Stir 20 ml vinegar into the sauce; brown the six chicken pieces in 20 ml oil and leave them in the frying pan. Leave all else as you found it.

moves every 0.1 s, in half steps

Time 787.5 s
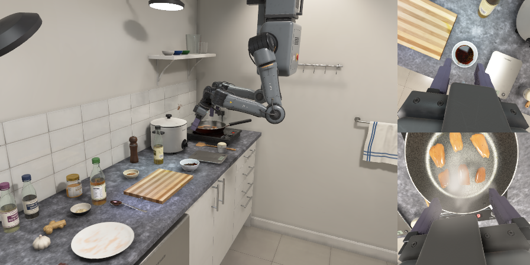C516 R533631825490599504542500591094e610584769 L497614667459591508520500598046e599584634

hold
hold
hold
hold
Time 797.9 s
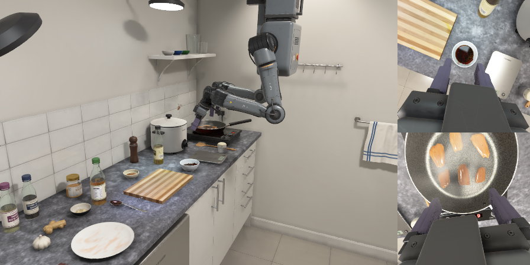C516 R533631825490599504542500591094e610584769 L497614667459591508520500598046e599584634

hold
hold
hold
hold
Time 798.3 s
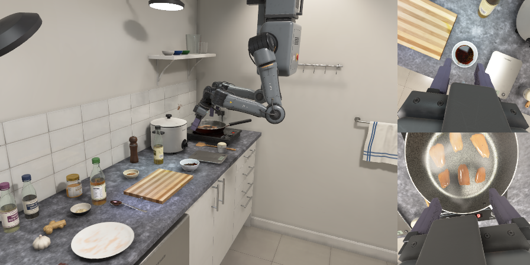C516 R533631825490599504542500591094e610584769 L497614667459591508520500598046e599584634

hold
hold
hold
hold
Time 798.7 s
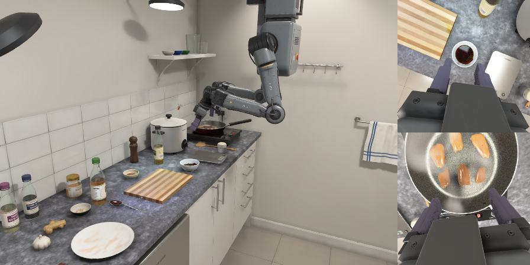C516 R533631825490599504542500591094e610584769 L497614667459591508520500598046e599584634

hold
hold
hold
hold
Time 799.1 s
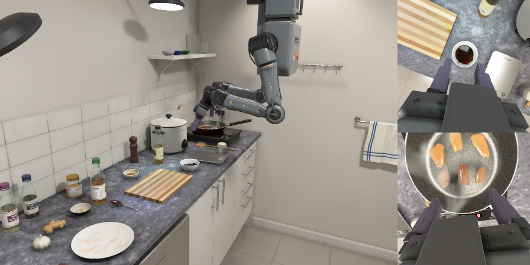C516 R533631825490599504542500591094e610584769 L497614667459591508520500598046e599584634

hold
hold
hold
hold
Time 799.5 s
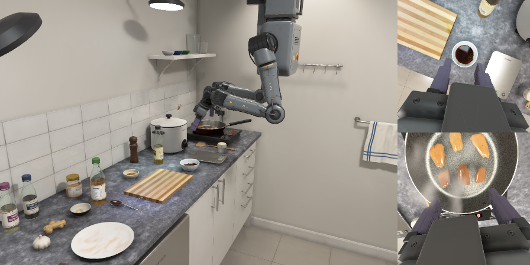C516 R533631825490599504542500591094e610584769 L497614667459591508520500598046e599584634

hold
hold
hold
hold
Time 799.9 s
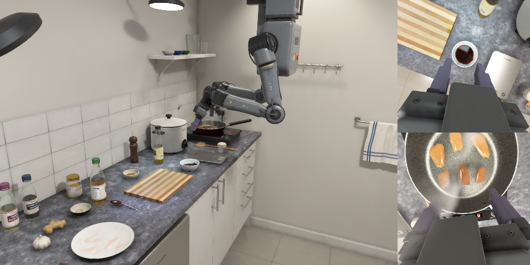C516 R533631825490599504542500591094e610584769 L497614667459591508520500598046e599584634

hold
hold
hold
hold
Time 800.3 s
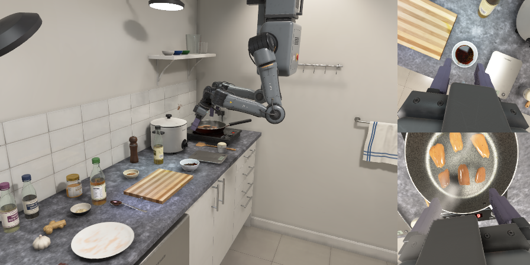C516 R533631825490599504542500591094e610584769 L497614667459591508520500598046e599584634

hold
hold
hold
hold
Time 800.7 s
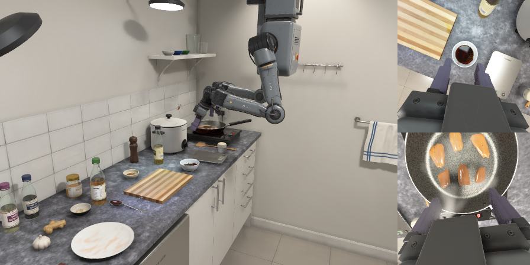C516 R533631825490599504542500591094e610584769 L497614667459591508520500598046e599584634

hold
hold
hold
hold
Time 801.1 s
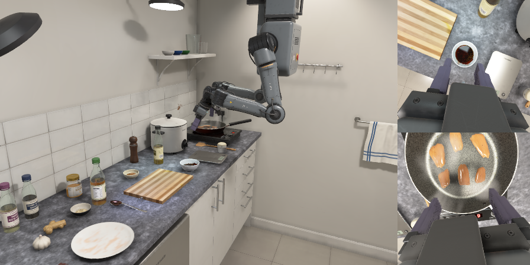C516 R533631825490599504542500591094e610584769 L497614667459591508520500598046e599584634

hold
hold
hold
hold
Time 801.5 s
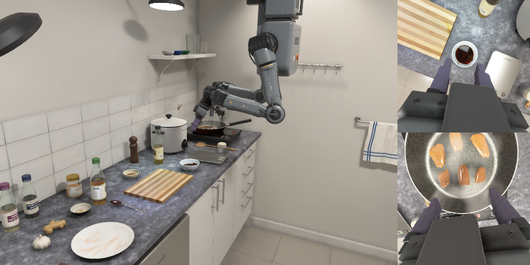C516 R533631825490599504542500591094e610584769 L497614667459591508520500598046e599584634

hold
hold
hold
hold
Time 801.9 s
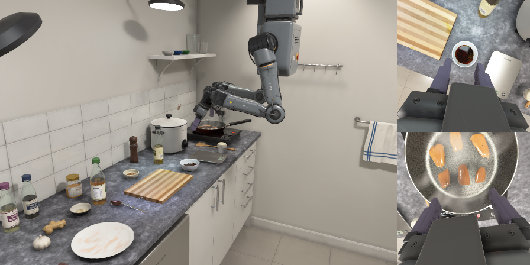C516 R533631825490599504542500591094e610584769 L497614667459591508520500598046e599584634

hold
hold
hold
hold
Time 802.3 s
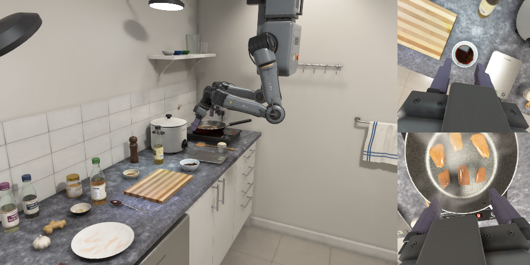C516 R533631825490599504542500591094e610584769 L497614667459591508520500598046e599584634

hold
hold
hold
hold
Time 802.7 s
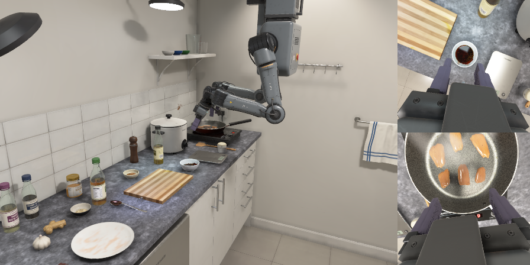C516 R533631825490599504542500591094e610584769 L497614667459591508520500598046e599584634

hold
hold
hold
hold
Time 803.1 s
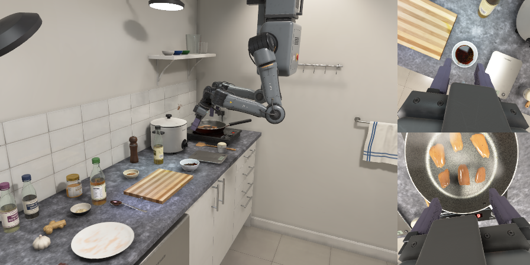C516 R533631825490599504542500591094e610584769 L497614667459591508520500598046e599584634

hold
hold
hold
hold
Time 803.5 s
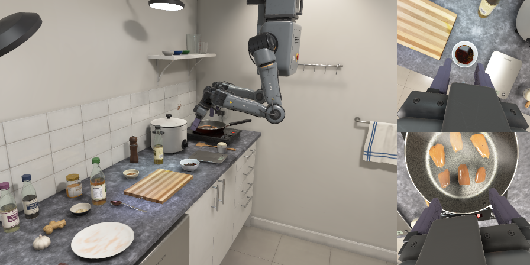C516 R533631825490599504542500591094e610584769 L497614667459591508520500598046e599584634

hold
hold
hold
hold
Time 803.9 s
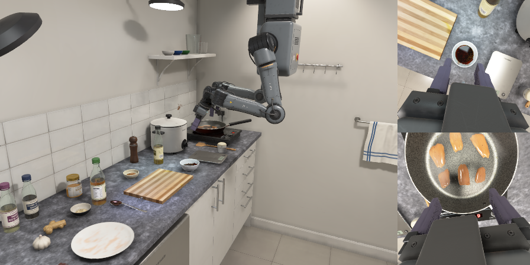C516 R533631825490599504542500591094e610584769 L497614667459591508520500598046e599584634

hold
hold
hold
hold
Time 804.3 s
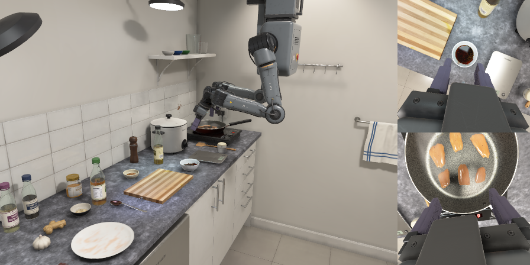C516 R533631825490599504542500591094e610584769 L497614667459591508520500598046e599584634

hold
hold
hold
hold
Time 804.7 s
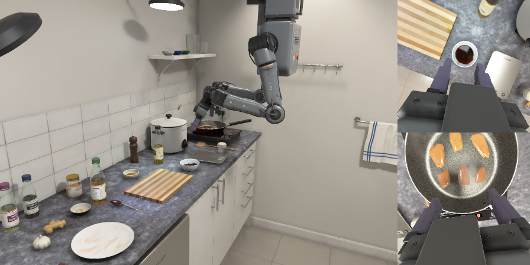C516 R533631825490599504542500591094e610584769 L497614667459591508520500598046e599584634

hold
hold
hold
hold
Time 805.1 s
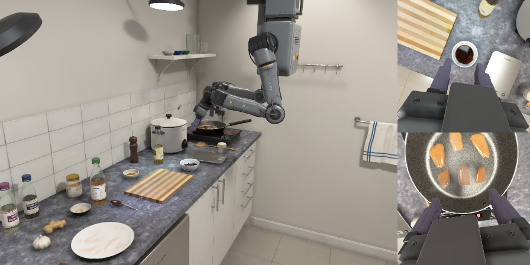C516 R533631825490599504542500591094e610584769 L497614667459591508520500598046e599584634

hold
hold
hold
hold
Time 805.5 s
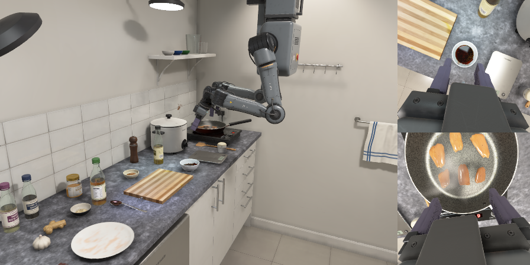C516 R533631825490599504542500591094e610584769 L497614667459591508520500598046e599584634

hold
hold
hold
hold
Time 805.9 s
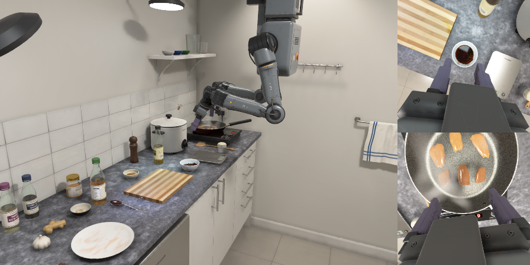C516 R533631825490599504542500591094e610584769 L497614667459591508520500598046e599584634

hold
hold
hold
hold
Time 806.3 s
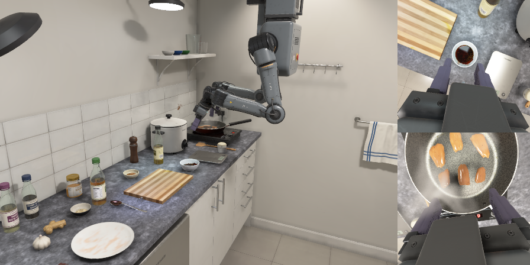C516 R533631825490599504542500591094e610584769 L497614667459591508520500598046e599584634

hold
hold
hold
hold
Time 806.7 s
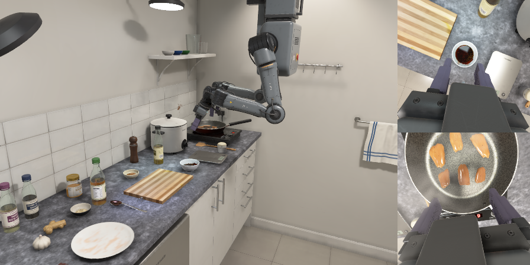C516 R533631825490599504542500591094e610584769 L497614667459591508520500598046e599584634

hold
hold
hold
hold
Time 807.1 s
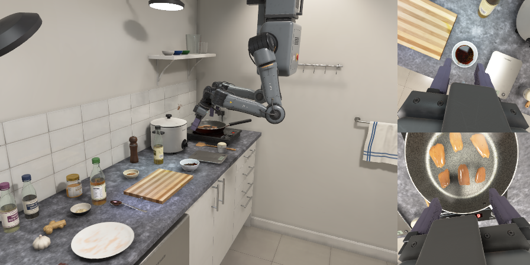C516 R533631825490599504542500591094e610584769 L497614667459591508520500598046e599584634

hold
hold
hold
hold
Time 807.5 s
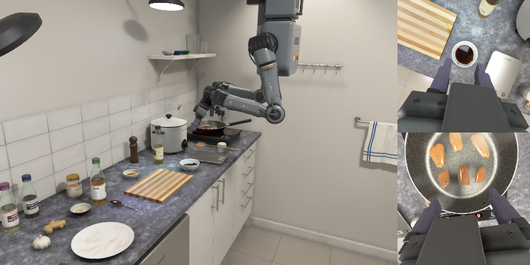C516 R533631825490599504542500591094e610584769 L497614667459591508520500598046e599584634

hold
hold
hold
hold
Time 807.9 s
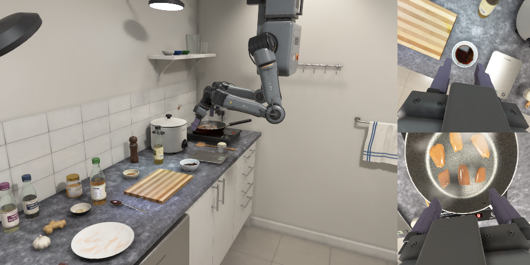C516 R533631825490599504542500591094e610584769 L497614667459591508520500598046e599584634

hold
hold
hold
hold
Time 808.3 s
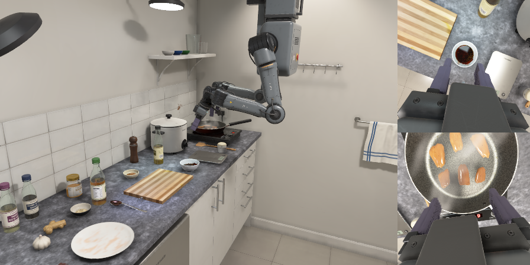C516 R533631825490599504542500591094e610584769 L497614667459591508520500598046e599584634

hold
hold
hold
hold
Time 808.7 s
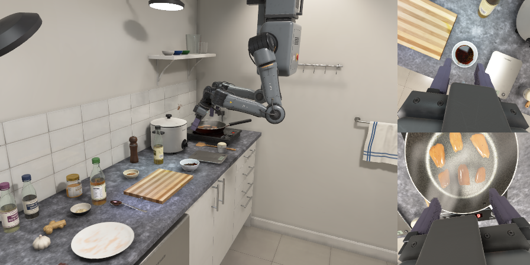C516 R533631825490599504542500591094e610584769 L497614667459591508520500598046e599584634

hold
hold
hold
hold
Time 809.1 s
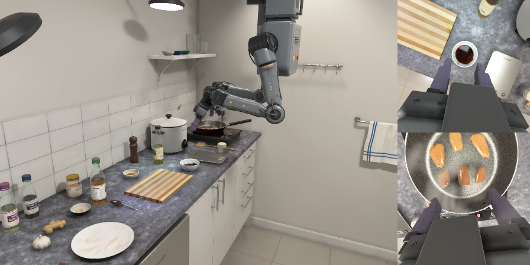C516 R533631825490599504542500591094e610584769 L497614667459591508520500598046e599584634

hold
hold
hold
hold
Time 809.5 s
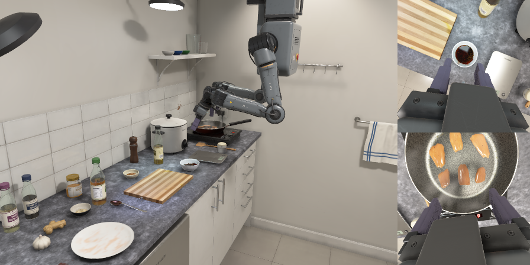C516 R533631825490599504542500591094e610584769 L497614667459591508520500598046e599584634

hold
hold
hold
hold
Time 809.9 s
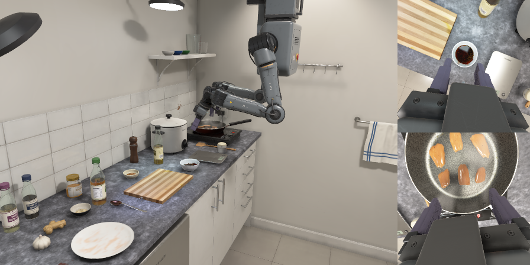C516 R533631825490599504542500591094e610584769 L497614667459591508520500598046e599584634

hold
hold
hold
hold
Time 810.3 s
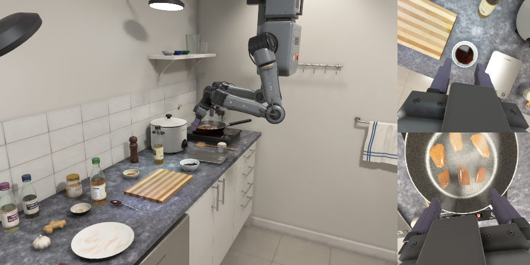C516 R533631825490599504542500591094e610584769 L497614667459591508520500598046e599584634

hold
hold
hold
hold
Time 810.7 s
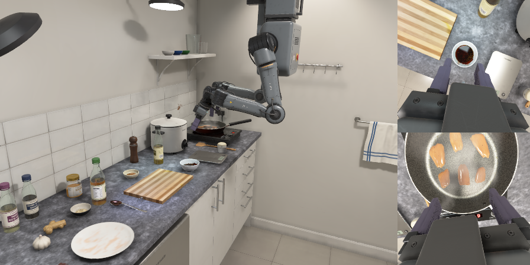C516 R533631825490599504542500591094e610584769 L497614667459591508520500598046e599584634

hold
hold
hold
hold
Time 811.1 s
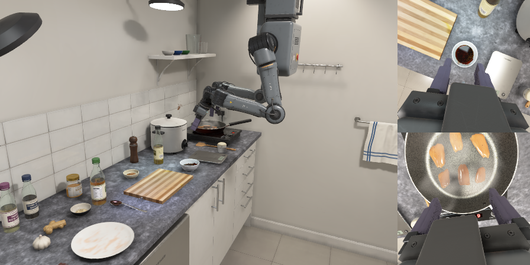C516 R533631825490599504542500591094e610584769 L497614667459591508520500598046e599584634

hold
hold
hold
hold
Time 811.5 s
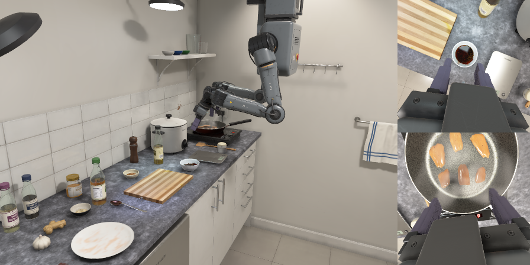C516 R533631825490599504542500591094e610584769 L497614667459591508520500598046e599584634

hold
hold
hold
hold
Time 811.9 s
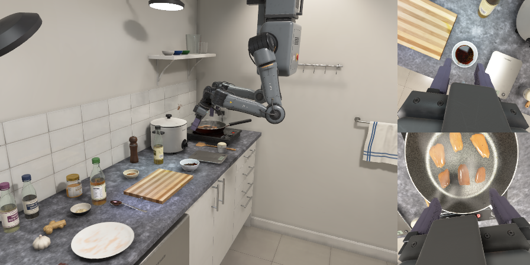C516 R533631825490599504542500591094e610584769 L497614667459591508520500598046e599584634

hold
hold
hold
hold
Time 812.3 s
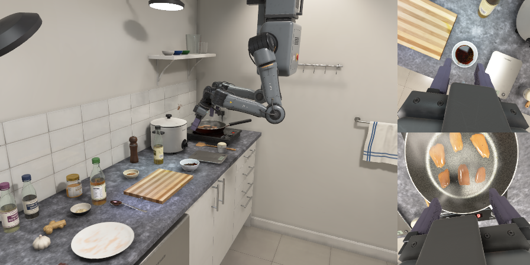C516 R533631825490599504542500591094e610584769 L497614667459591508520500598046e599584634

hold
hold
hold
hold
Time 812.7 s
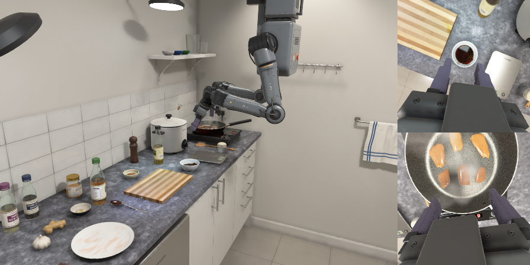C516 R533631825490599504542500591094e610584769 L497614667459591508520500598046e599584634

hold
hold
hold
hold
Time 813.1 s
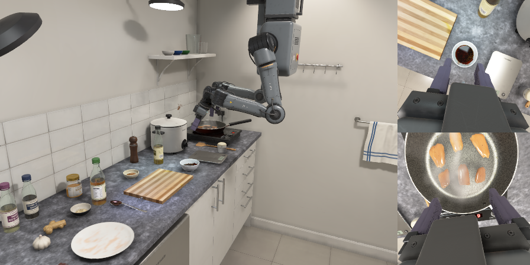C516 R533631825490599504542500591094e610584769 L497614667459591508520500598046e599584634

hold
hold
hold
hold
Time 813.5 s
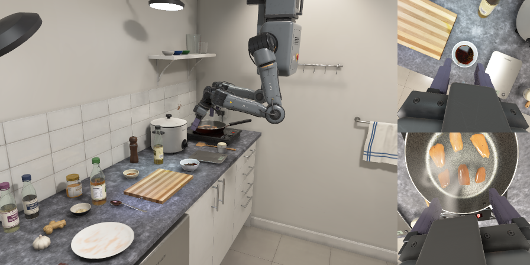C516 R533631825490599504542500591094e610584769 L497614667459591508520500598046e599584634

hold
hold
hold
hold
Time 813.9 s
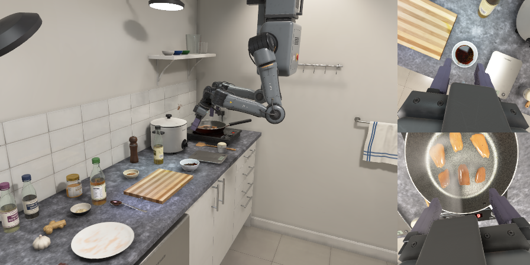C516 R533631825490599504542500591094e610584769 L497614667459591508520500598046e599584634

hold
hold
hold
hold
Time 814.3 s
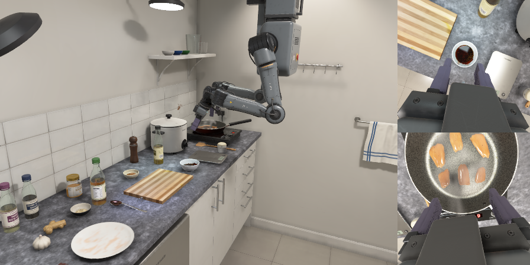C516 R533631825490599504542500591094e610584769 L497614667459591508520500598046e599584634

hold
hold
hold
hold
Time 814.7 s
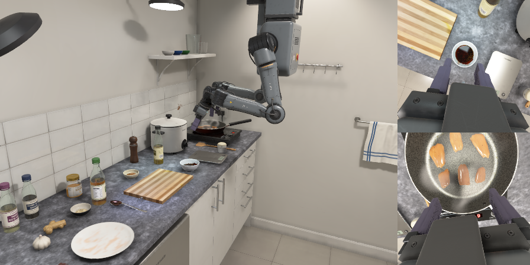C516 R533631825490599504542500591094e610584769 L497614667459591508520500598046e599584634

hold
hold
hold
hold
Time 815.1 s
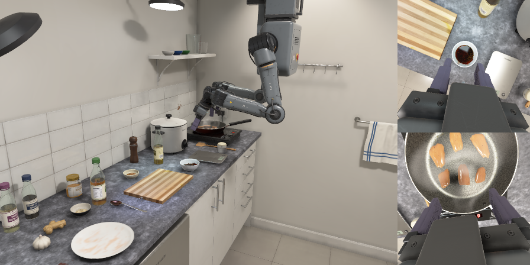C516 R533631825490599504542500591094e610584769 L497614667459591508520500598046e599584634

hold
hold
hold
hold
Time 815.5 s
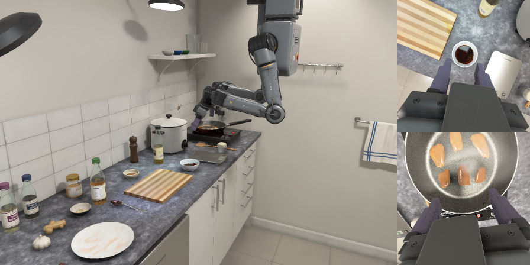C516 R533631825490599504542500591094e610584769 L497614667459591508520500598046e599584634

hold
hold
hold
hold
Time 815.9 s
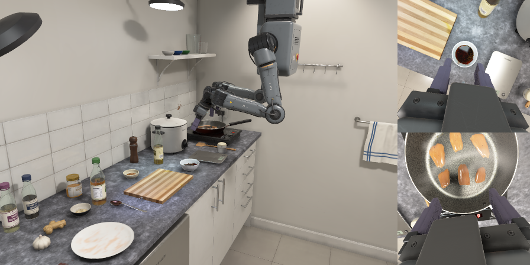C516 R533631825490599504542500591094e610584769 L497614667459591508520500598046e599584634

hold
hold
hold
hold
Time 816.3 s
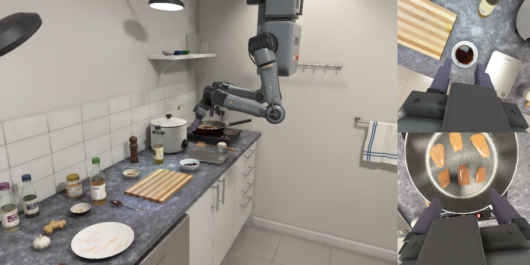C516 R533631825490599504542500591094e610584769 L497614667459591508520500598046e599584634

hold
hold
hold
hold
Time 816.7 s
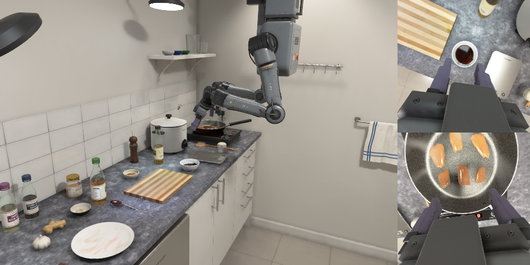C516 R533631825490599504542500591094e610584769 L497614667459591508520500598046e599584634

hold
hold
hold
hold
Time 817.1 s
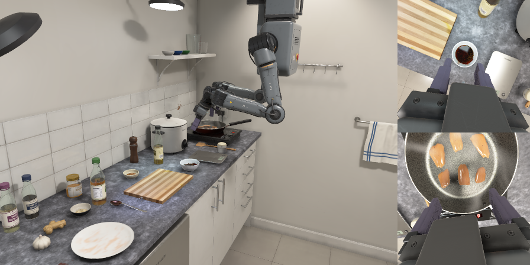C516 R533631825490599504542500591094e610584769 L497614667459591508520500598046e599584634

hold
hold
hold
hold
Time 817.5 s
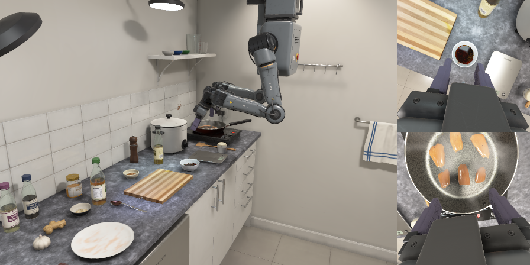C516 R533631825490599504542500591094e610584769 L497614667459591508520500598046e599584634

hold
hold
hold
hold
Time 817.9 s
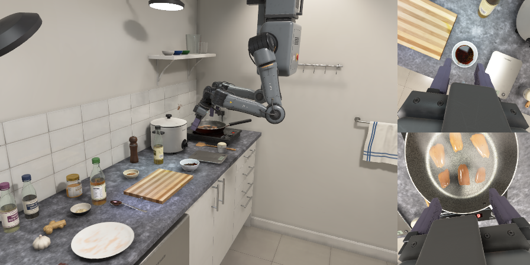C516 R533631825490599504542500591094e610584769 L497614667459591508520500598046e599584634

hold
hold
hold
hold
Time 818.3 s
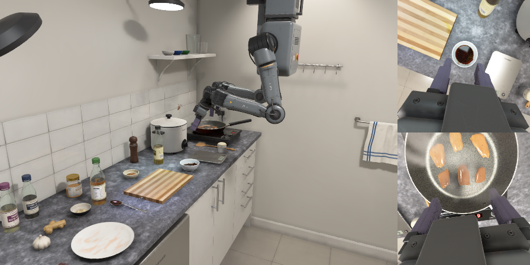C516 R533631825490599504542500591094e610584769 L497614667459591508520500598046e599584634

hold
hold
hold
hold
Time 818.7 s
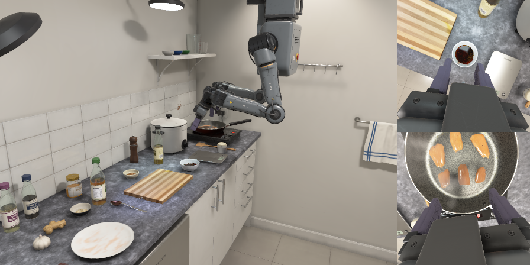C516 R533631825490599504542500591094e610584769 L497614667459591508520500598046e599584634

hold
hold
hold
hold
